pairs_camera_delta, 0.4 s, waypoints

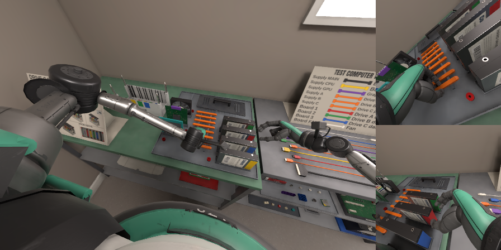R 331 39 558, -72 30 63, 24 -74 62, 36, tips 15 21 124, 24 72 125, 6 72 125, -10 40 66, -22 39 60. L 54 95 600, 1 64 77, -25 75 -62, 1, tips 15 -36 124, 16 -59 125, 6 -44 73, -10 -40 65, -21 -39 59. Base. Head 17 49. Camera 563, -1 -64 -77

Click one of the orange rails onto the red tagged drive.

R: position x=+0 y=+0 z=+0 rotation rx=-0.1 ry=+0.1 rz=-0.4 grip=+1 thumb thumb_x=+0 thumb_y=+0 thumb_z=+0 index index_x=+0 index_y=+0 index_z=+0 middle middle_x=+0 middle_y=+0 middle_z=+0 ring ring_x=+0 ring_y=+0 ring_z=+0 little little_x=+1 little_y=+0 little_z=+0 | L: position x=-3 y=-51 z=-59 rotation rx=-0.1 ry=+0.1 rz=+0.2 grip=-1 thumb thumb_x=+1 thumb_y=-11 thumb_z=-3 index index_x=+2 index_y=+10 index_z=-3 middle middle_x=+0 middle_y=+0 middle_z=-4 ring ring_x=+0 ring_y=+0 ring_z=-4 little little_x=+1 little_y=+0 little_z=-4 | base forward=+0 left=+0 turn_left=+0.0 | head pan=+0.0 tilt=-0.1
